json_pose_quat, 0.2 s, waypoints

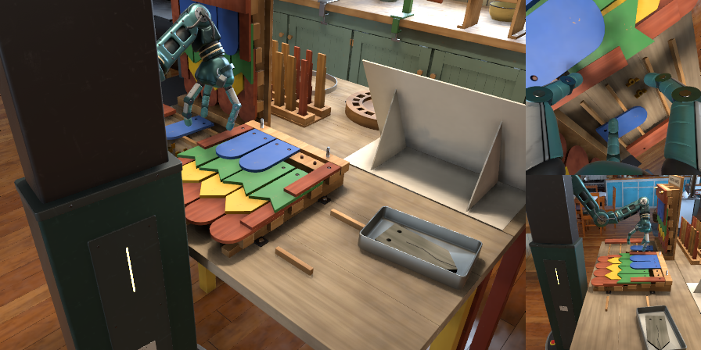R 175 -383 107, -3 25 -97, 81 57 12, 101, tips 0 -59 153, 51 30 153, -50 29 152. Base. Camera -787 204 633, 66 -53 -53, -62 -79 1
{"arm": {"position": [0.175, -0.383, 0.107], "rotation": [0.069, -0.453, -0.883, -0.106], "gripper": 0.101, "thumb": [0.000, -0.059, 0.153], "index": [0.051, 0.030, 0.153], "middle": [-0.050, 0.029, 0.152]}, "base": [0.000, 0.000, 0.000]}

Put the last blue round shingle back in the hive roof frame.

{"arm": {"position": [0.273, -0.371, 0.106], "rotation": [0.071, -0.447, -0.884, -0.114], "index": [0.051, 0.029, 0.153]}}
